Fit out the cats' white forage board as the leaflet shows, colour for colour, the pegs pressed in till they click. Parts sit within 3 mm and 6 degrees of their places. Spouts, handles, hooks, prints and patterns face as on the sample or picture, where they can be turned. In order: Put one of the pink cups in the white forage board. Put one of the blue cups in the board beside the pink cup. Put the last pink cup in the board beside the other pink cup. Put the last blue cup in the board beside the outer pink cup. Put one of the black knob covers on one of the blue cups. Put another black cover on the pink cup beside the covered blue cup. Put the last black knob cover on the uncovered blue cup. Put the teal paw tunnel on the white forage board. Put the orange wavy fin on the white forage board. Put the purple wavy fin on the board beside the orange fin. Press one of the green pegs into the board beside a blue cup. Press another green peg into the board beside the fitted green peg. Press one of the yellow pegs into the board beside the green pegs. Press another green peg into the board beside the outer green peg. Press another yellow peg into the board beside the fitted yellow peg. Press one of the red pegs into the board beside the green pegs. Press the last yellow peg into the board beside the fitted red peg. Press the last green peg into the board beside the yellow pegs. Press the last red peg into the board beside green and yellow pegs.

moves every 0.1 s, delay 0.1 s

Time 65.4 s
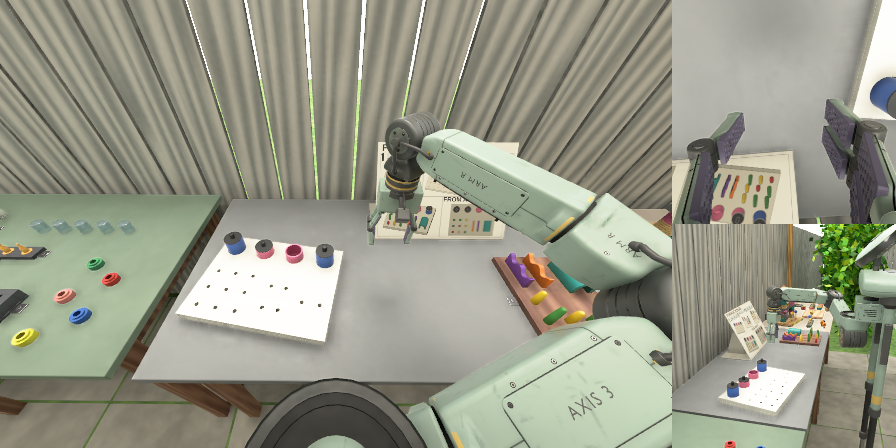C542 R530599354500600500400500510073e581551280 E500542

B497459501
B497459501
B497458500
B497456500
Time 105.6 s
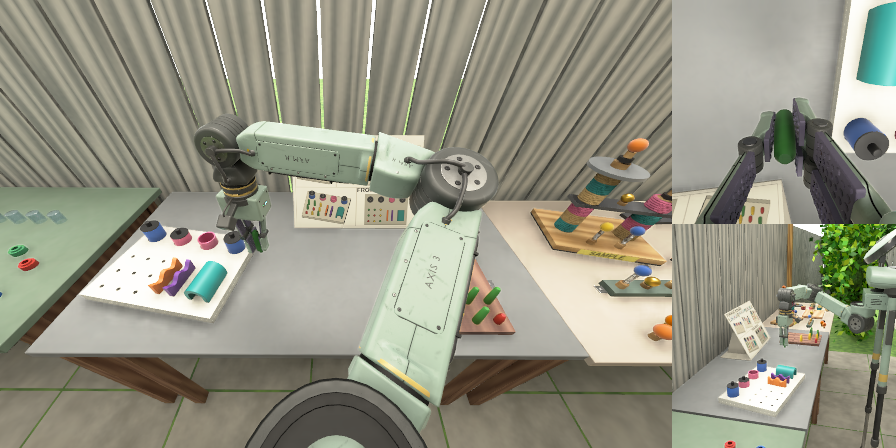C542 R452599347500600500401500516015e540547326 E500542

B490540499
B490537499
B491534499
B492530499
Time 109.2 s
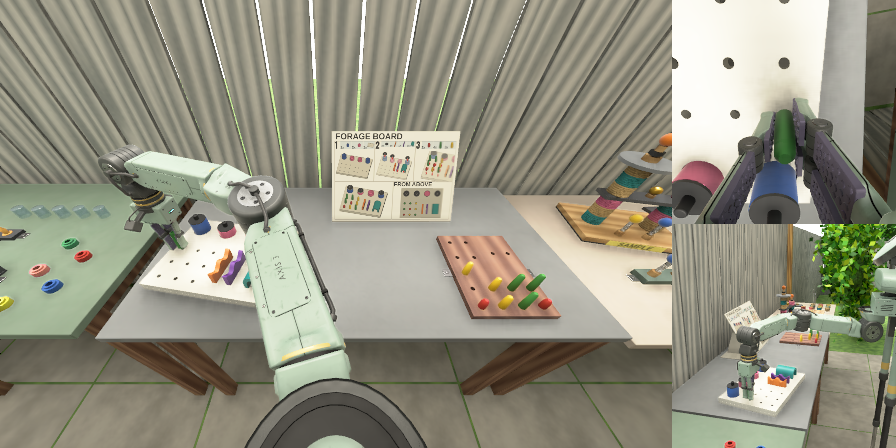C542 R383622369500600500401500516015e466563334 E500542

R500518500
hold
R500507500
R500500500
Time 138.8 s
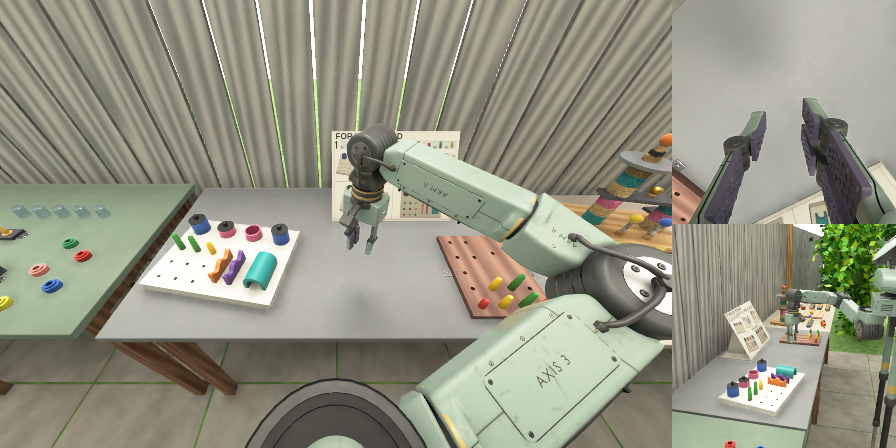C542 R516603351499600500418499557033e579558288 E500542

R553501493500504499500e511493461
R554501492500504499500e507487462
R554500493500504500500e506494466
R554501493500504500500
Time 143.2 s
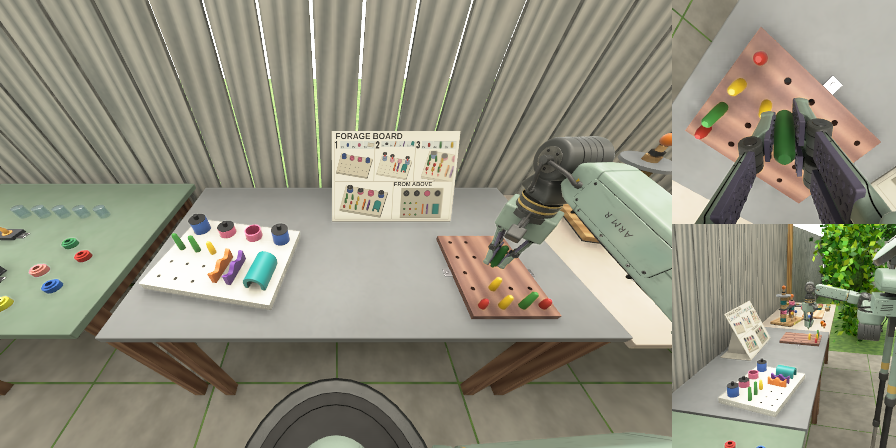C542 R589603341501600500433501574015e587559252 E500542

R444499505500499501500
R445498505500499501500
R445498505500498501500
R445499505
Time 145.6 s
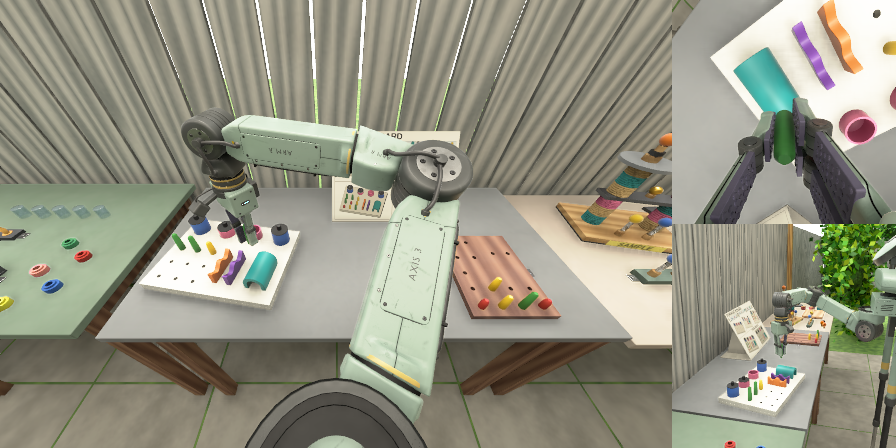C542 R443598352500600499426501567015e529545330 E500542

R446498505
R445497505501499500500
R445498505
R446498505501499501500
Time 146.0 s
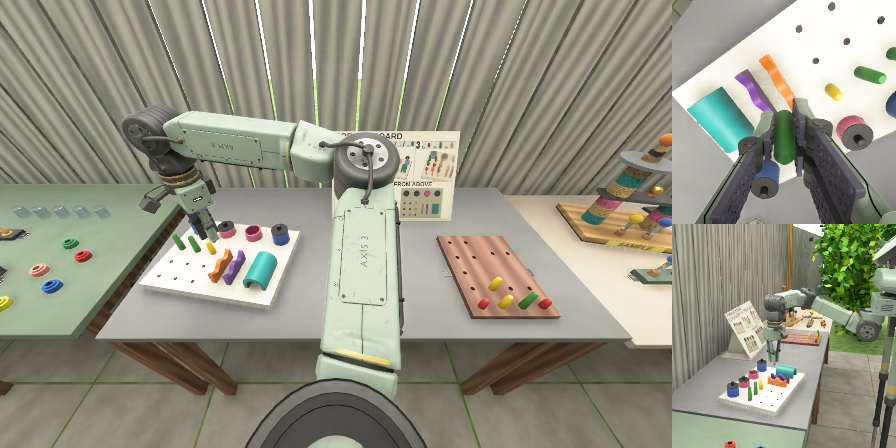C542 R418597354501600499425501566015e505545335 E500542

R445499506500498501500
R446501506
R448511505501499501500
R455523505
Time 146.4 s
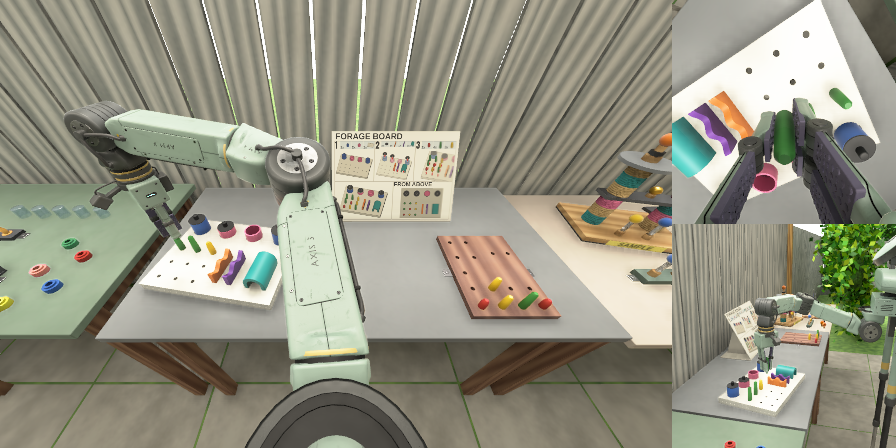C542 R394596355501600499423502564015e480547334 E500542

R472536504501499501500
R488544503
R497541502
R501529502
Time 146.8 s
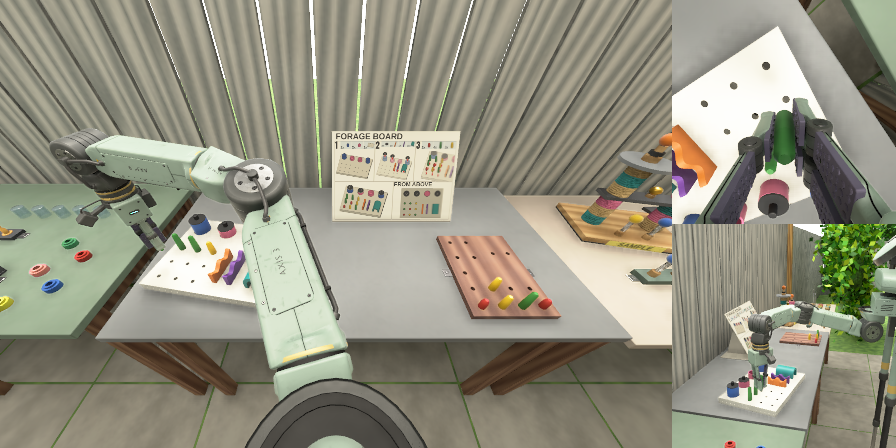C542 R381611356501600500423501563015e467556333 E500542

R501515501
hold
R500500500
hold
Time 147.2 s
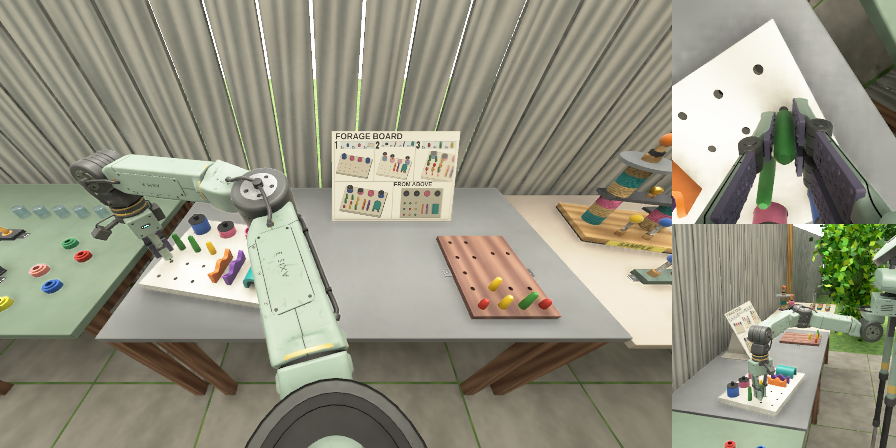C542 R381619357500600500423500563015e468560334 E500542

hold
R501502500
R501505500
R501510500
R500513500
R500515500
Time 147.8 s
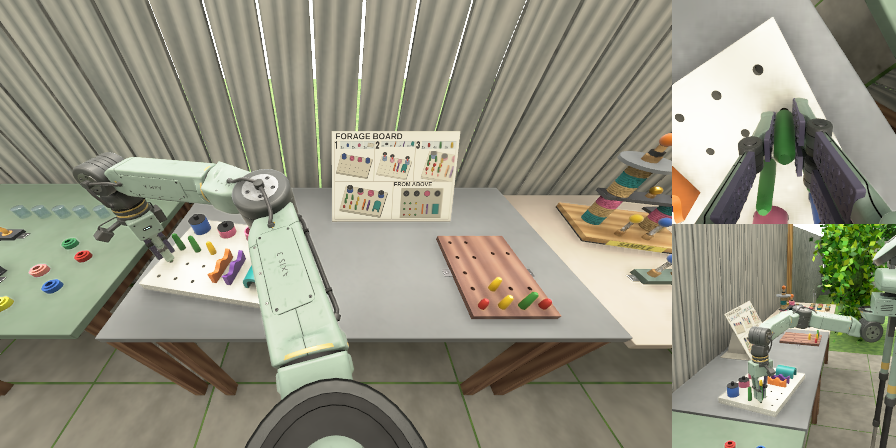C542 R381621357500600500423500563015e468561334 E500542

R500517500
R500517500
hold
R500507500
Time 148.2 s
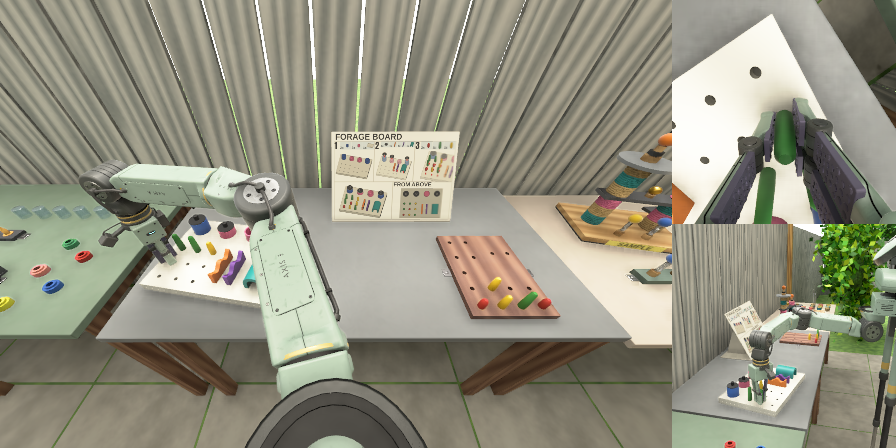C542 R380624357499600500423499563015e468562335 E500542

R501500500
R501499500
hold
R500499500
hold
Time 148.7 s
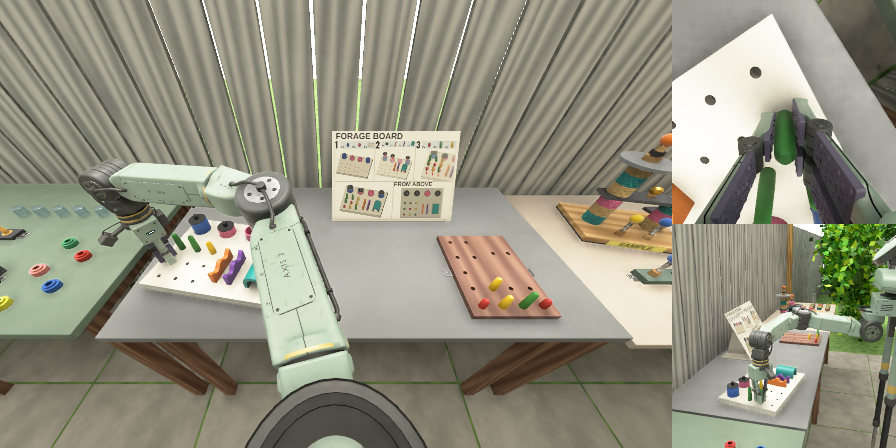C542 R381624357500600500423500563015e469562335 E500542

R500499500500500500514
hold
hold
hold
R500500500
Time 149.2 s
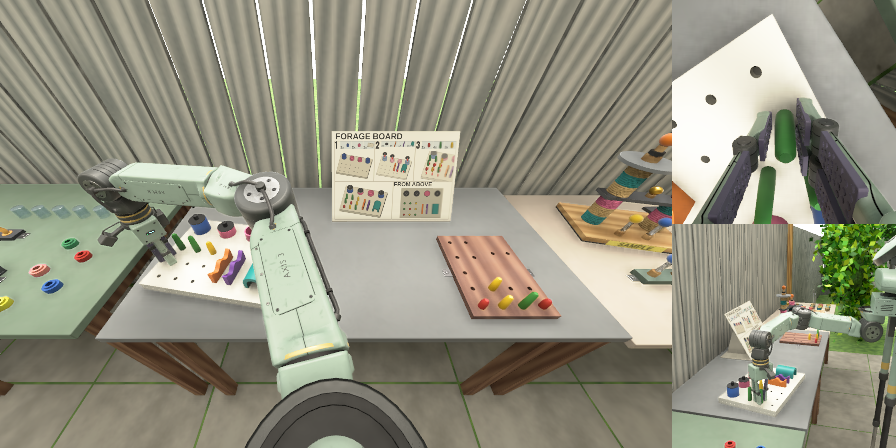C542 R381624357500600500423500563026e469562335 E500542

hold
R500497500
R500486500
R500472500
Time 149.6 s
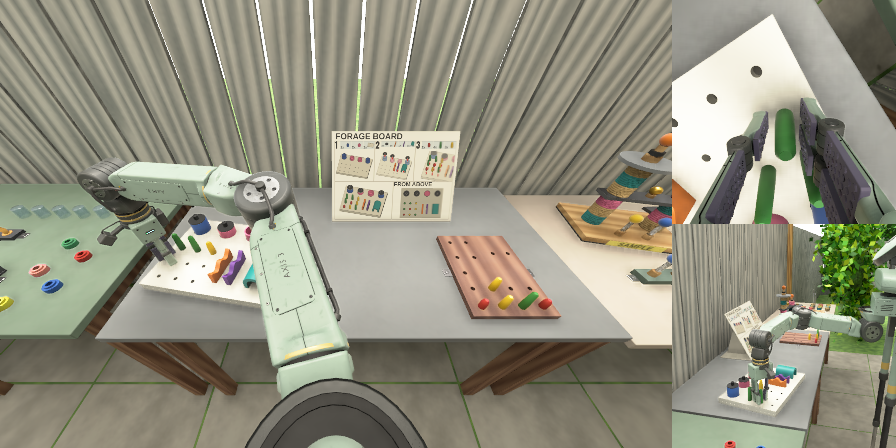C542 R381622357500600500423500563029e469561334 E500542

R500458500
R503450499500499500504
R519456497
R536470495500498499500
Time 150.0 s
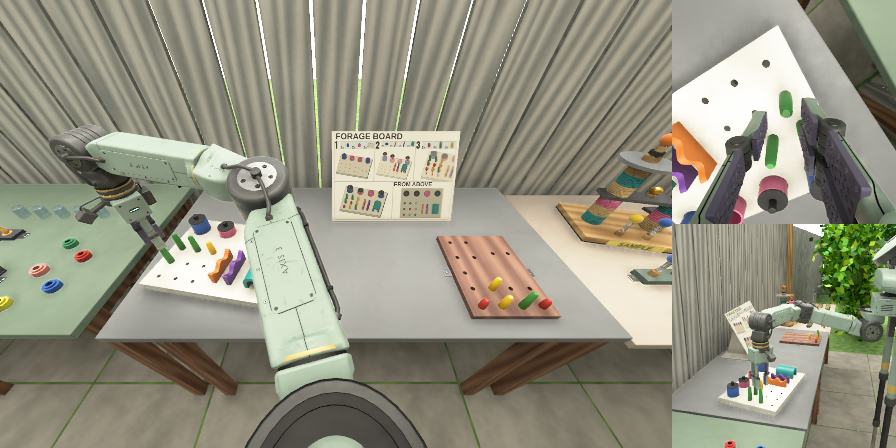C542 R382604356499600500422499563033e469554333 E500542

R549486494500497499500
R554497492499497500500
R557502492499498500500
R557503492499498499500
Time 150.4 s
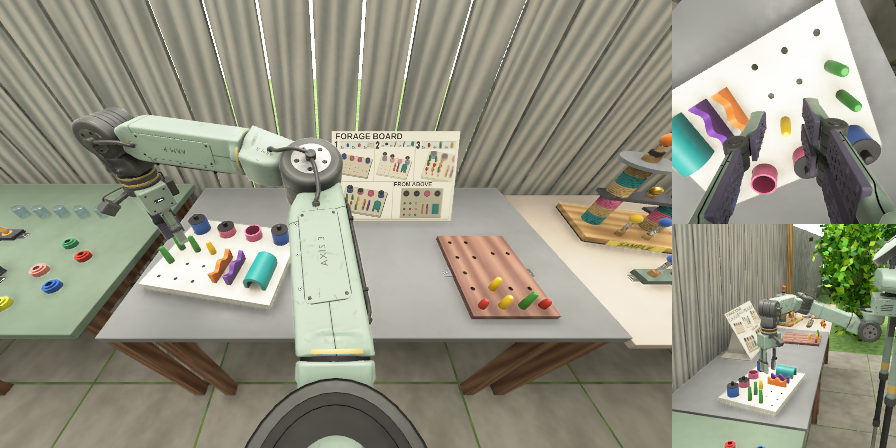C542 R404598353499600500420499560033e489547335 E500542

R555503492499497499500
R555504491
R557505491499498500500
R556504492499497499500
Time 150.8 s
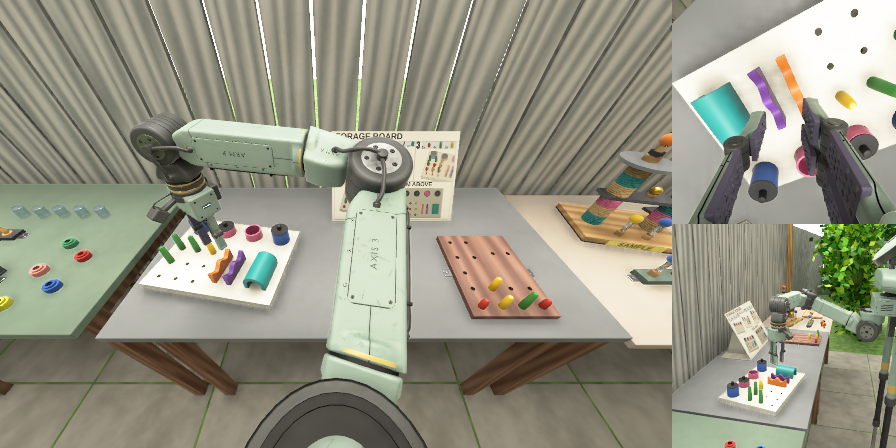C542 R428599350499600501418499557033e514547334 E500542

R557504492499497499500e553500481
R556504491499498499500e551501478
R557503491499498499500
R557503492499497500500
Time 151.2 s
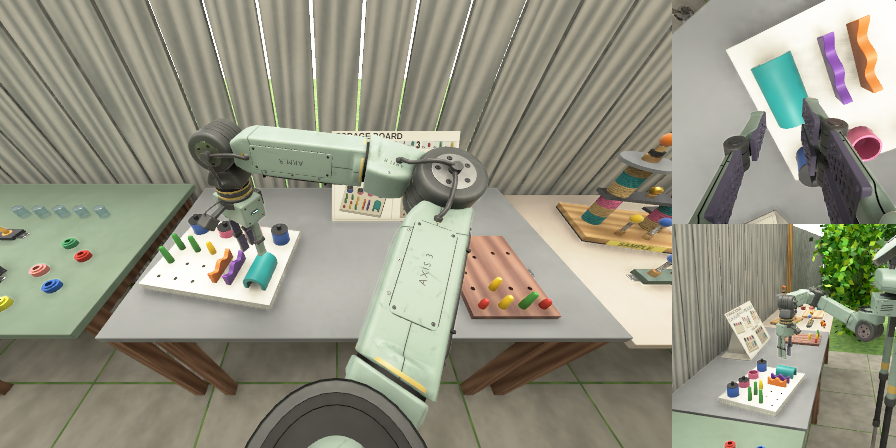C542 R452601347500600500416500554033e537547327 E500542

R556504492499497500500
R555504491500498499500
R555504491500498499500
R556504492499497499500
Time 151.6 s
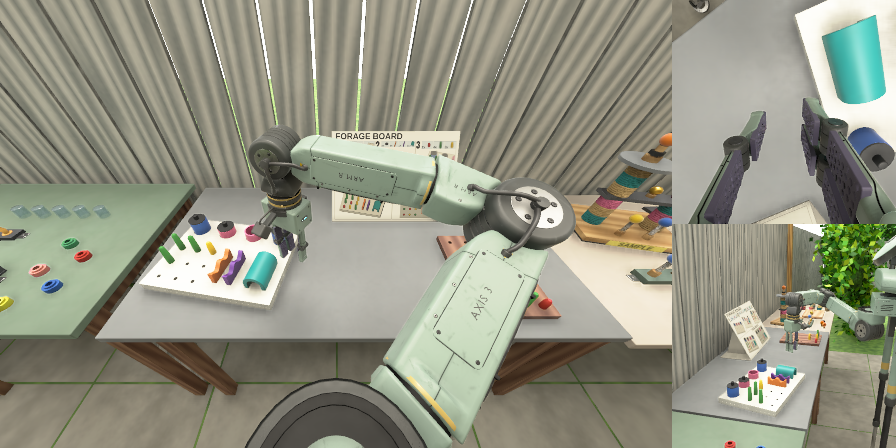C542 R476602343500600501414499550033e558551314 E500542

R557503492499497500500
R557503492e534513454
R555503492500498499500e527498450
R556504492500497499500e523497448
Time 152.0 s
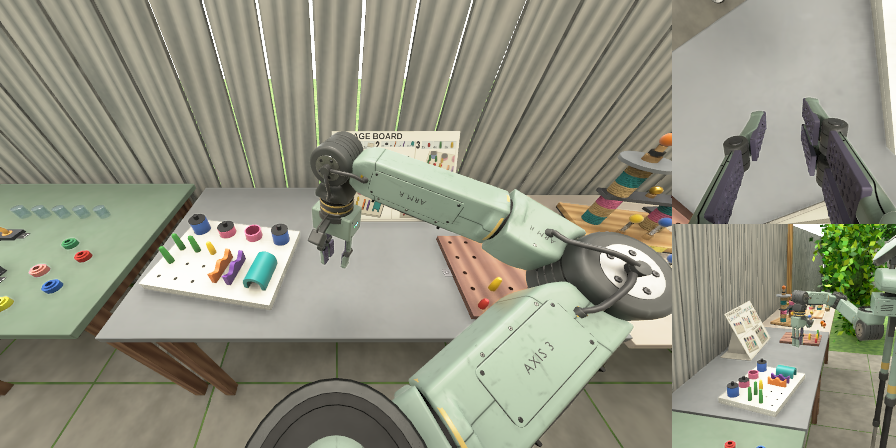C542 R501603340499600500412499547033e575558295 E500542

R554503492500497499500e520507453
R554503492499498499500e516503453
R555503492499498500500e511495451
R554502492500498500500e508501456
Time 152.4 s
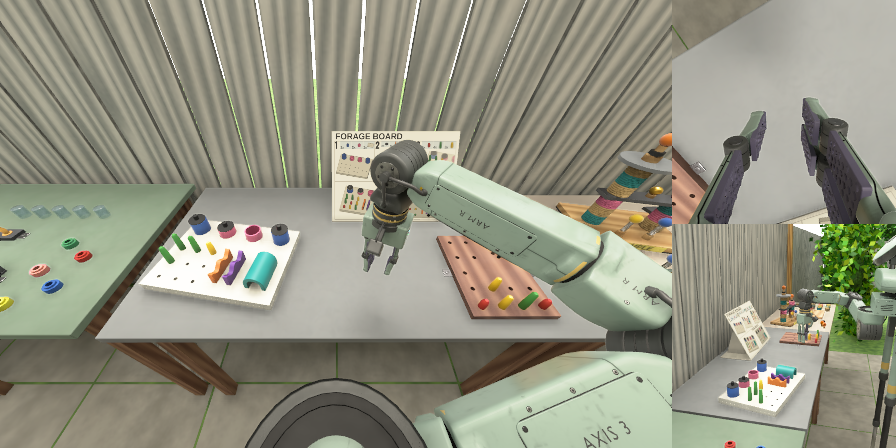C542 R525605337500600500410500544033e584558273 E500542

R556503491500498499500
R556503492500497499500e503502463
R555503492500497499500e499492465
R555502492500498499500e499497470
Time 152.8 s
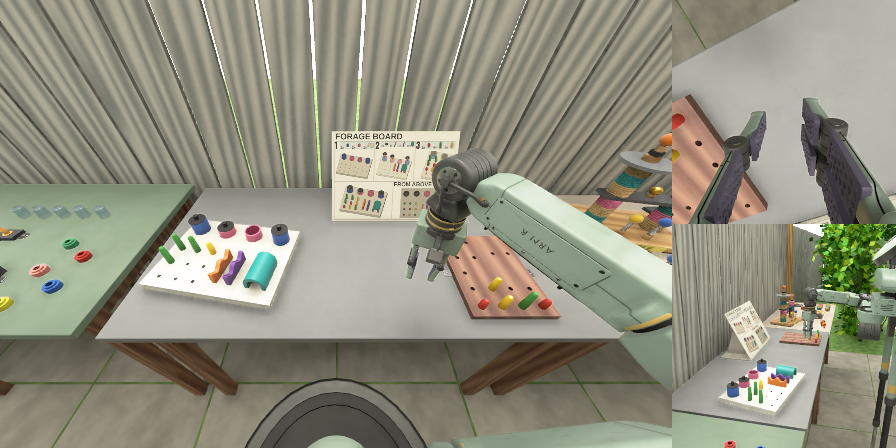C542 R550606334499600500408499540033e588560254 E500542

R556503492500498499500
R554503493500497499500
R554503492500497499500
R554504492500498500500
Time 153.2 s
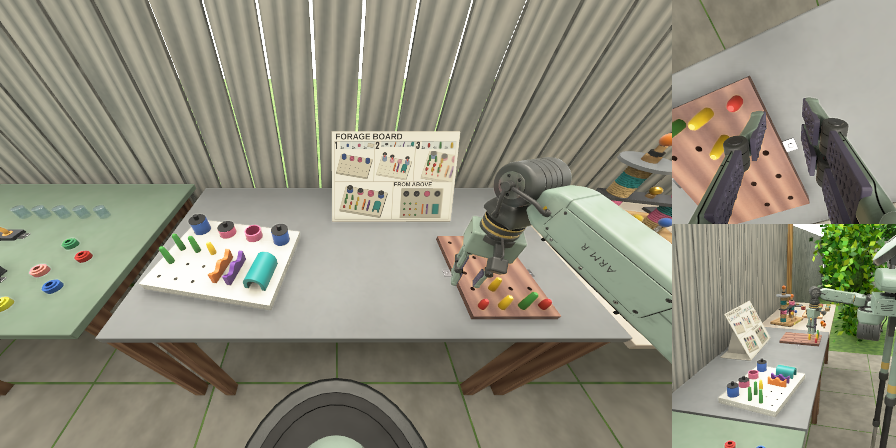C542 R574607330500600500407500536033e588561243 E500542

R554506492500498499500
R549508494500498499500
R535512496500498499500
R523515497
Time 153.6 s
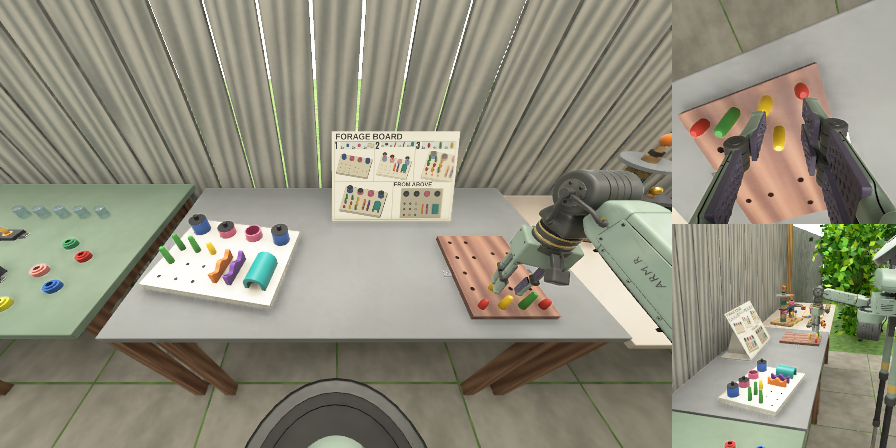C542 R596610327499600500406499534033e588565239 E500542

R510510499
hold
R499500501
hold
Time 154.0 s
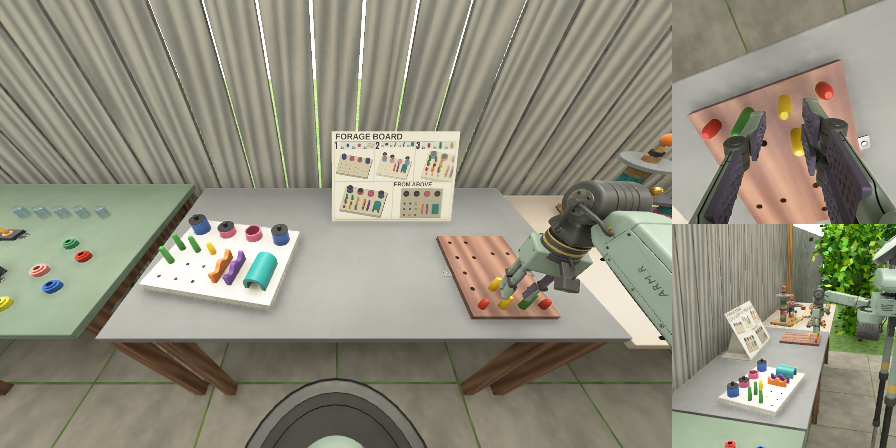C542 R601614326500600500406500533033e588567238 E500542

R500502500
R500511500
R500521501
R500524501
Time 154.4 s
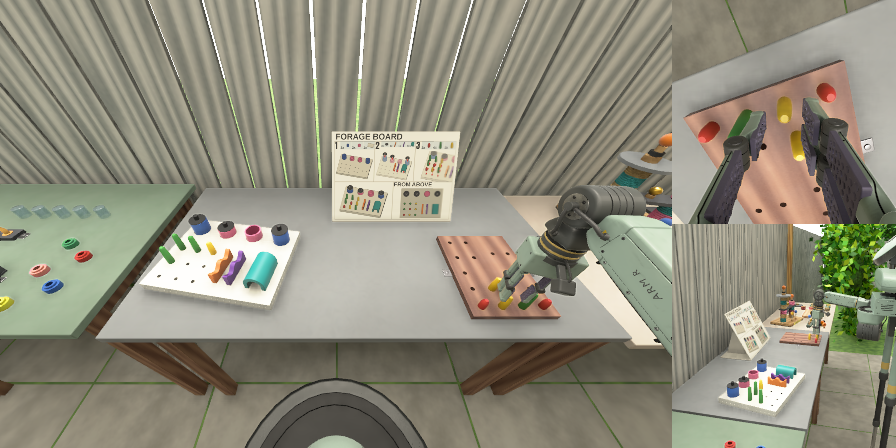C542 R601617327500600500406500533033e588568238 E500542

R500523500
R499517500
R500512500500500500467
R500506500
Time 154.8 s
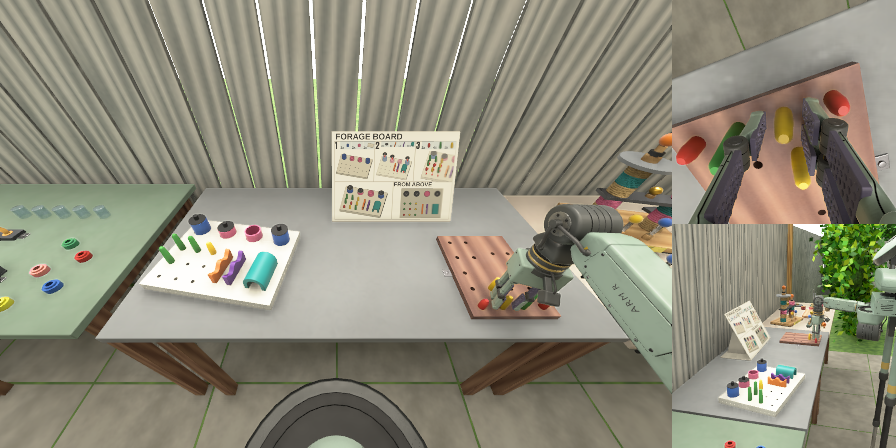C542 R600626327500600500406500533033e588573238 E500542

R500503500
hold
hold
hold
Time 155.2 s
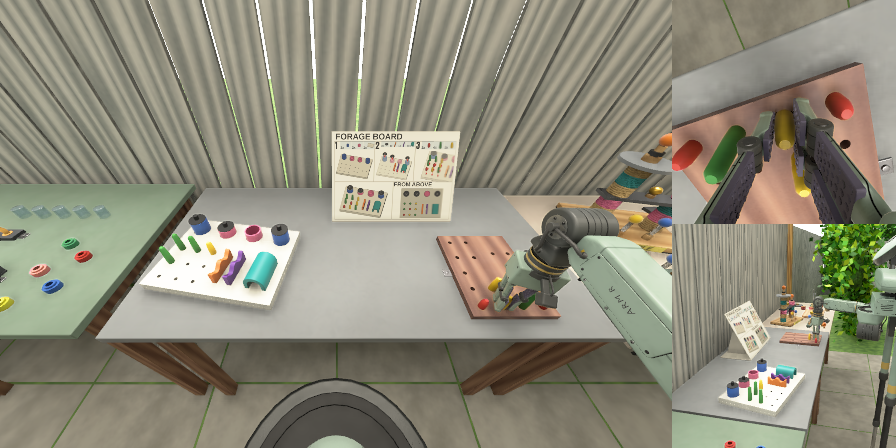C542 R600627327500600500406500533016e588573238 E500542

hold
hold
R500486500
R498472500
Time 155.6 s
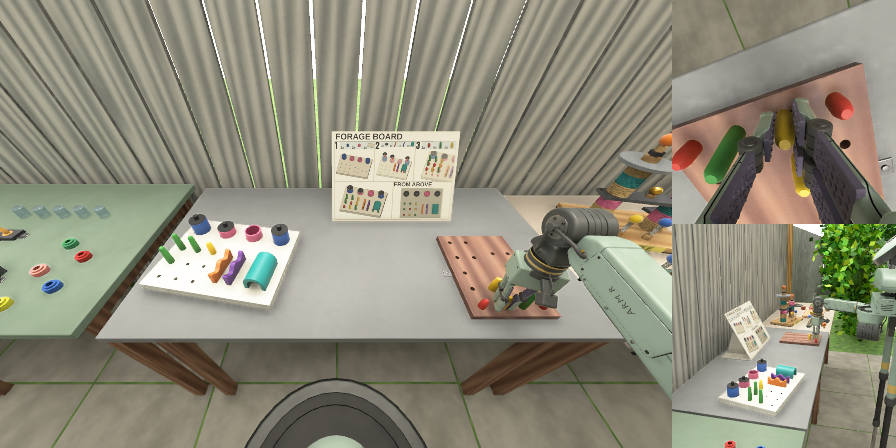C542 R600627327500600500406500533015e588573238 E500542

R488463502
R476463504
R462475506
R452489507
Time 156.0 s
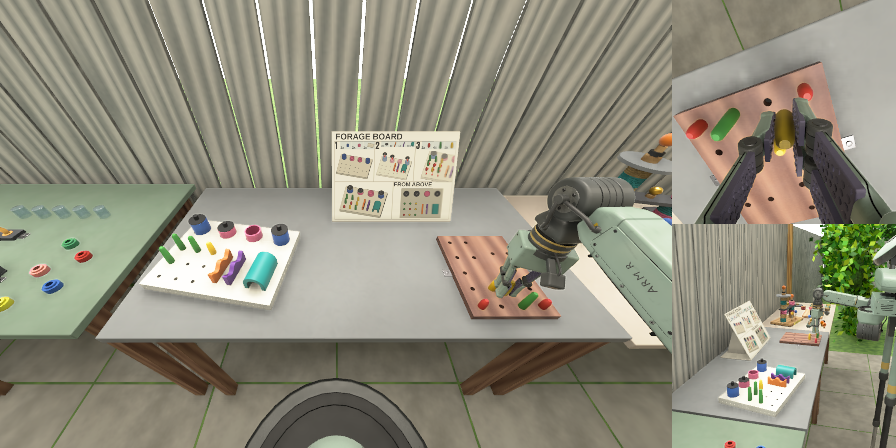C542 R593611328501600500406501533015e588566239 E500542

R447496507
R445497508
R444498508
R445499508
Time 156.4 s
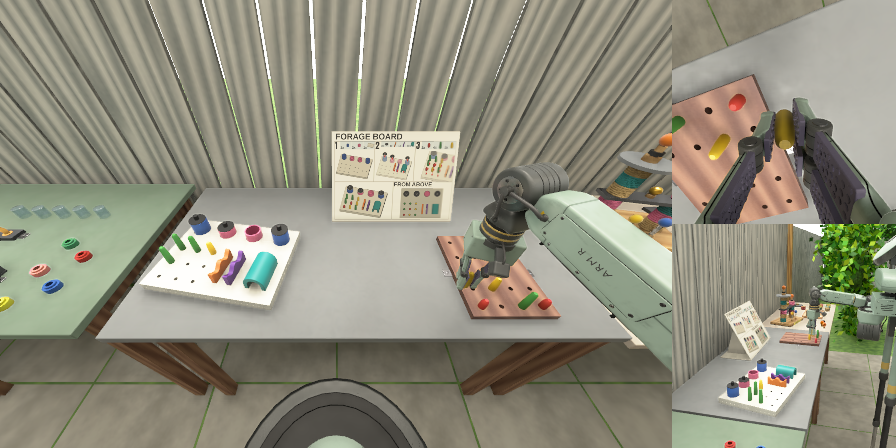C542 R570609331501600500406501533015e588563243 E500542

R446499508
R445499509
R445499508
R445498508
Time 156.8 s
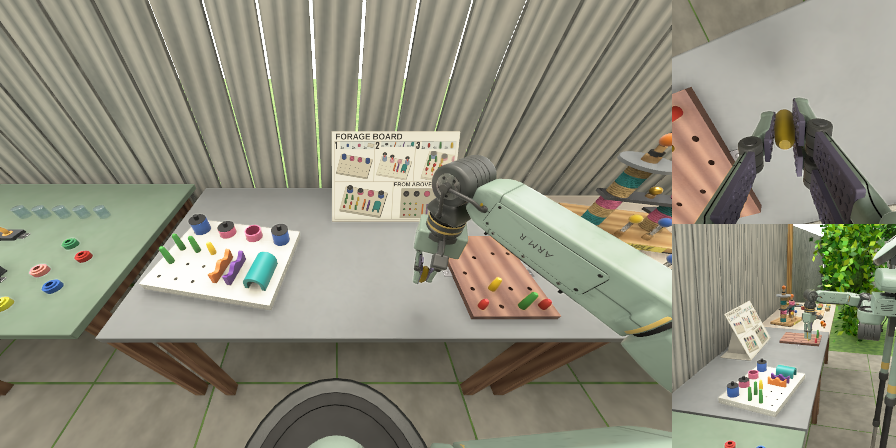C542 R546609334501600500406501533015e588559253 E500542

R445498508e493487536
R446498508e490486539
R444499509e487487543
R446499508e484488543
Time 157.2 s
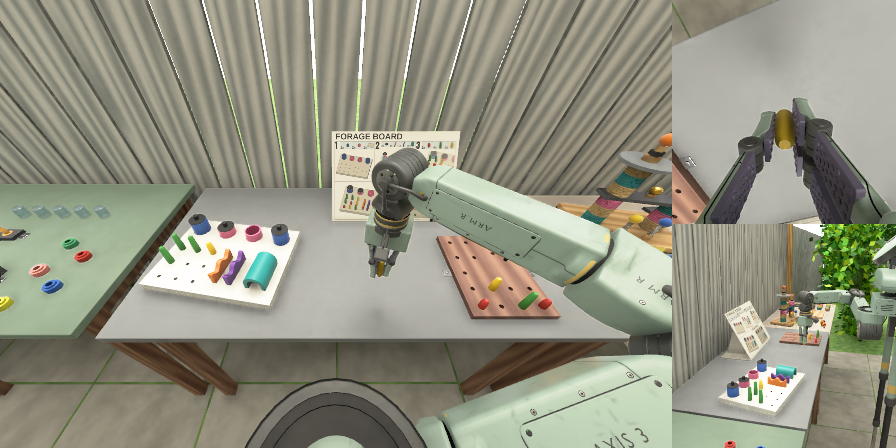C542 R521608337501600500406501533015e584554270 E500542

R446498508e481488543
R445498508e477488545
R445498508e473489545
R447498508e472500546
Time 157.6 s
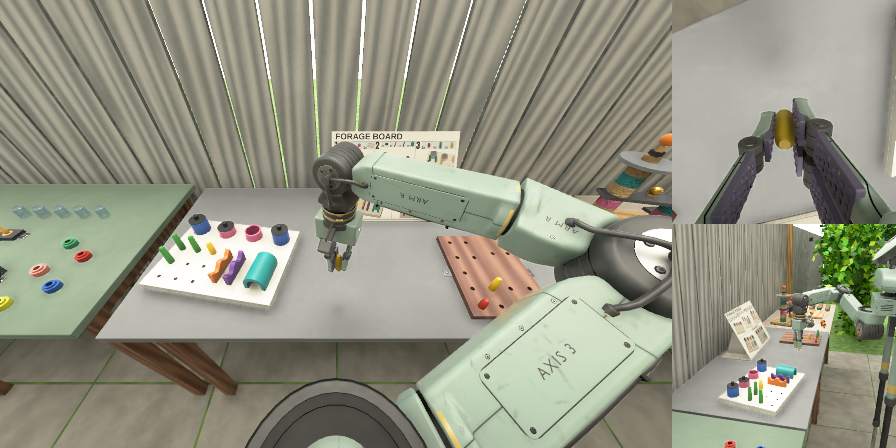C542 R497607340501600499406501533015e575547290 E500542

R445498509e468508549
R445499509e464503545
R447499508
R446498508
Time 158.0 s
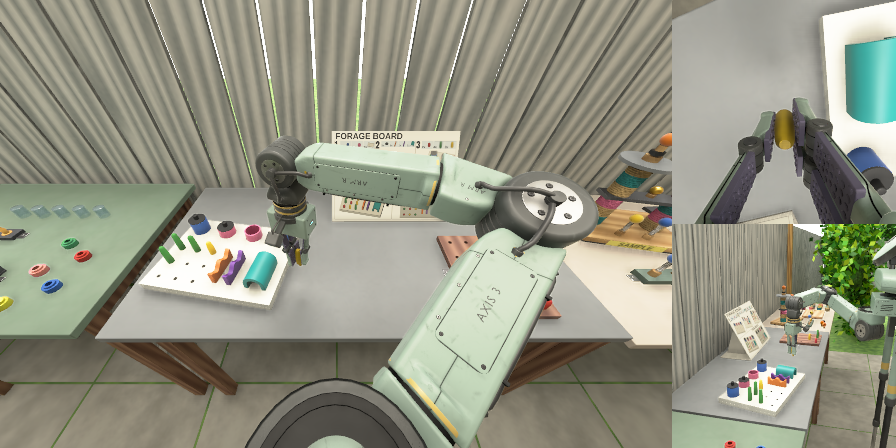C542 R473606344501600499406501533015e560547311 E500542

R447498508
R446498508e455512534
R445498508e452514532
R445499508
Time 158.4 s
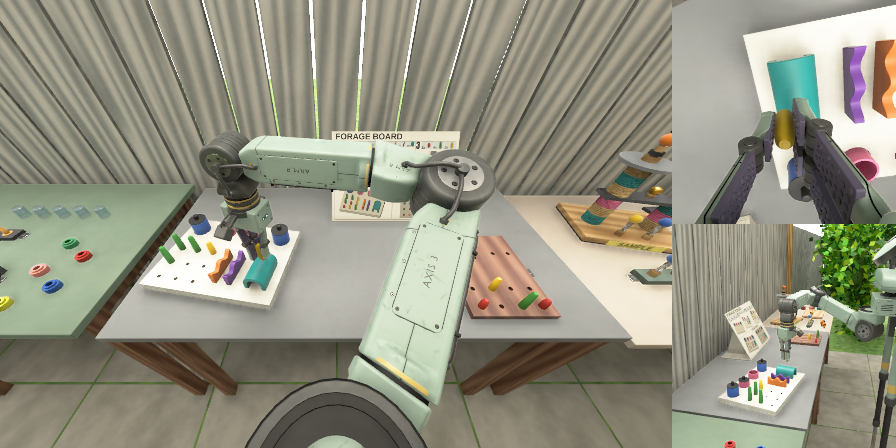C542 R449605347500600499406501533015e539547326 E500542

R445498508
R446498508
R446501509
R447505508
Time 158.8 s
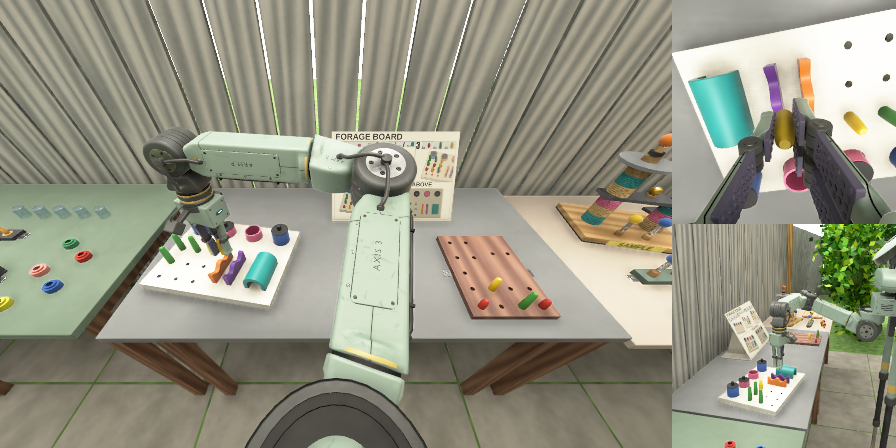C542 R425605350501600499406501533015e516549335 E500542

R454517507
R465528506
R480530505
R493526502
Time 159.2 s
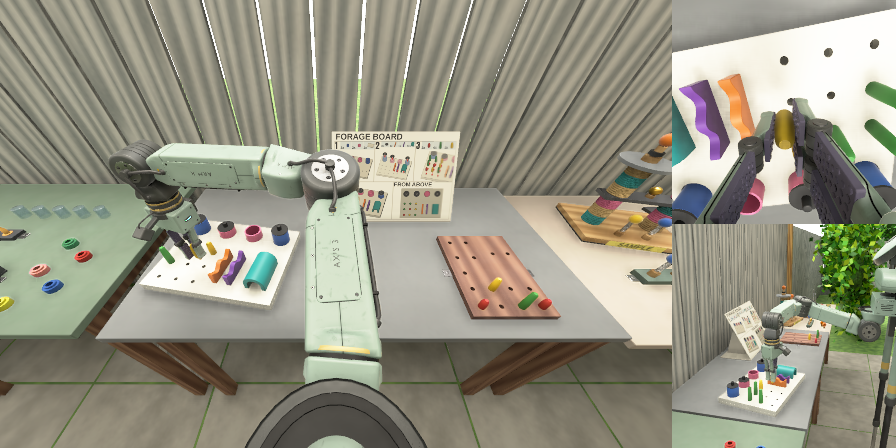C542 R406614352501600499406501533015e496553338 E500542

R500515501
hold
hold
hold
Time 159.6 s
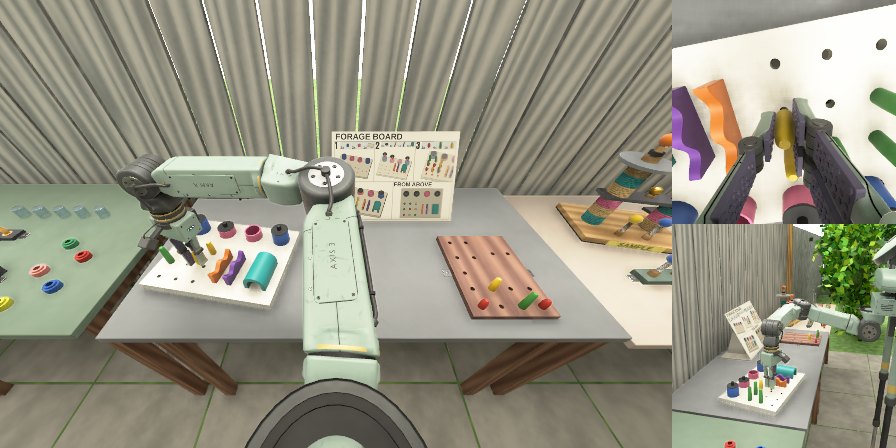C542 R405619353500600500406500533015e495557339 E500542

R500502501
R501506501
R501510501
R500512501
R500514500
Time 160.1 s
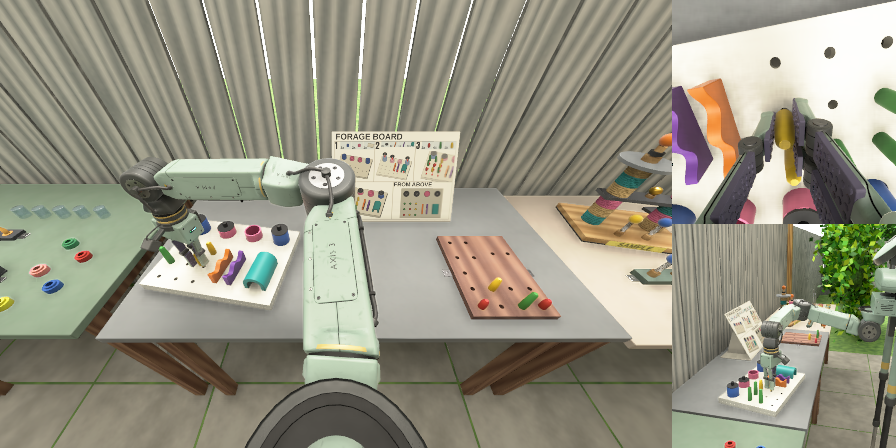C542 R406621353500600500406500533015e495558339 E500542

R500518500
R500518501
hold
R500507501
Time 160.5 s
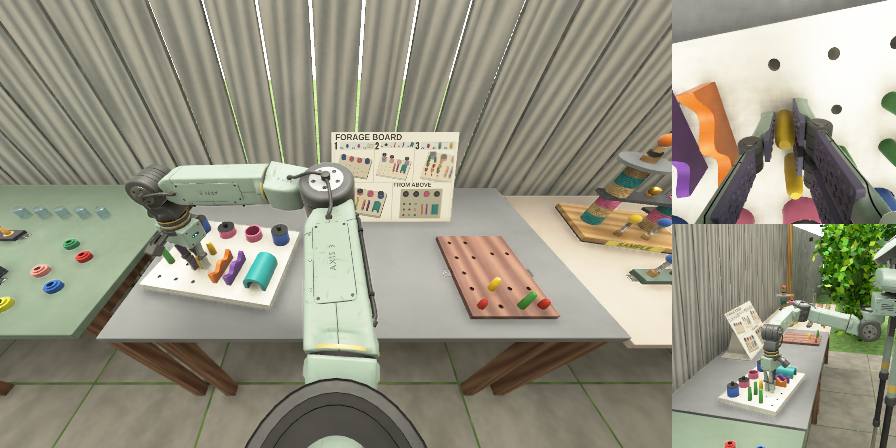C542 R405624353500600500406500533015e494560340 E500542

R500500501
R500499501
R500498501
hold
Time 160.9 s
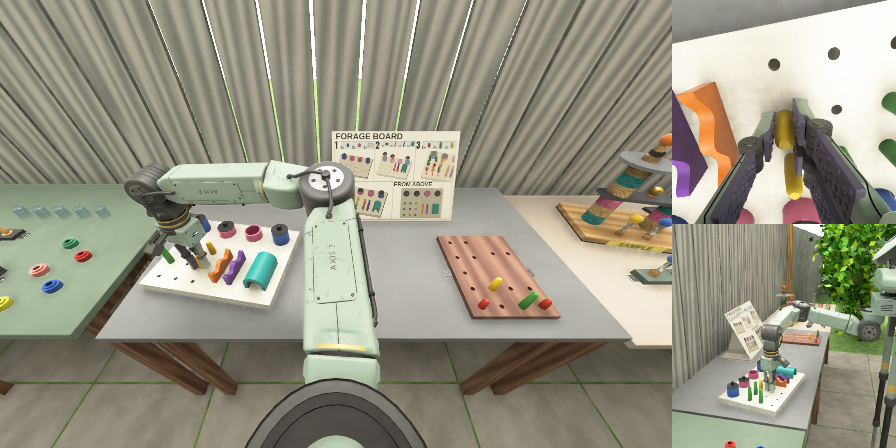C542 R405624353500600500406500533015e495559339 E500542

hold
R500498501500500500514
hold
hold
hold
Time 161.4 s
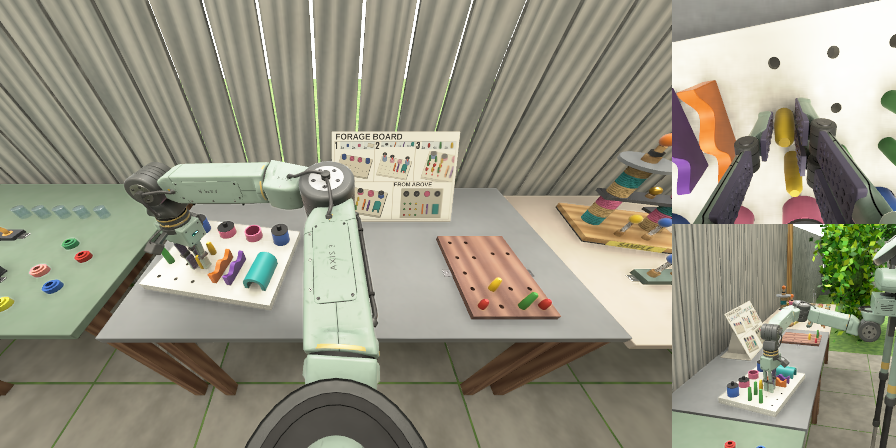C542 R405624353500600500406500533023e495559339 E500542

hold
hold
R500493499
R500480500
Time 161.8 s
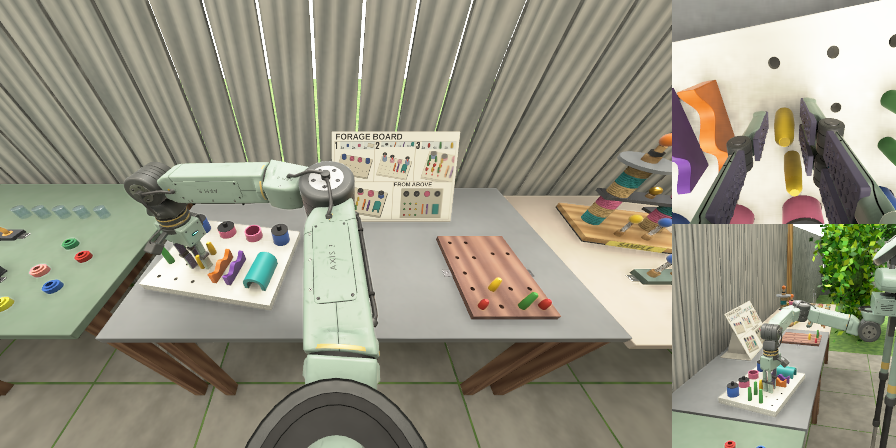C542 R406623353500600500406500533029e495559339 E500542

R502465500
R504455499
R516458497500500500504
R535472495
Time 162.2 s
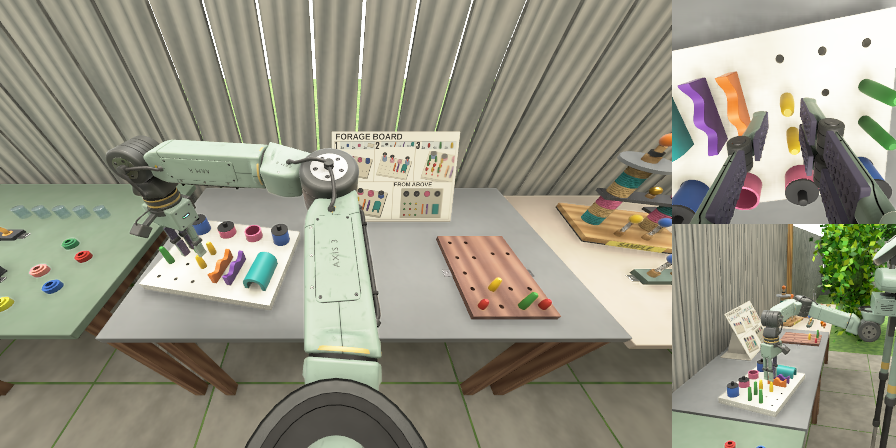C542 R407607353500600500406500533029e495553338 E500542

R550487493
R554498492
R554503492
R554504491
